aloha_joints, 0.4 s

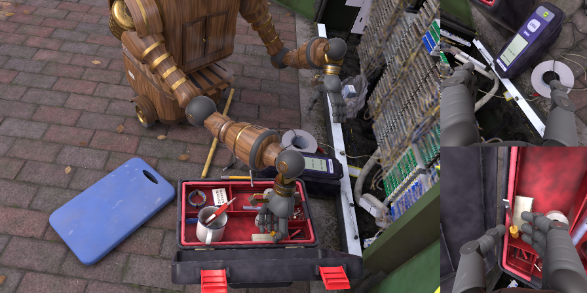R joints 54 -10 51 -25 -90 -151, 777 -199 214, 29 -29 -91, -85 36 -39, 26, tips 0 -23 144, 23 21 146, 0 21 147, -23 21 147. L joints 19 26 118 50 -100 15, 565 245 279, 44 -39 -81, -87 4 -49, 126, tips 0 76 145, 23 -74 147, 0 -74 147, -23 -74 147. Torso joints 34. Camera 966 -629 1097, -47 44 -77, 61 79 8
[0.327, 0.461, 2.062, 0.873, -1.737, 0.260, 1.00, 0.000, 0.076, 0.145, 0.023, -0.074, 0.147, 0.000, -0.074, 0.147, -0.023, -0.074, 0.147, 0.948, -0.178, 0.884, -0.440, -1.569, -2.635, 0.21, 0.000, -0.023, 0.144, 0.023, 0.021, 0.146, 0.000, 0.021, 0.147, -0.023, 0.021, 0.147, 0.034]

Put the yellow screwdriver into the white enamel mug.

[0.327, 0.462, 2.063, 0.874, -1.736, 0.261, 1.00, 0.000, 0.076, 0.145, 0.023, -0.074, 0.147, 0.000, -0.074, 0.147, -0.023, -0.074, 0.147, 0.953, -0.182, 0.869, -0.441, -1.559, -2.628, 0.21, 0.000, -0.023, 0.144, 0.023, 0.021, 0.146, 0.000, 0.021, 0.146, -0.023, 0.021, 0.147, 0.034]
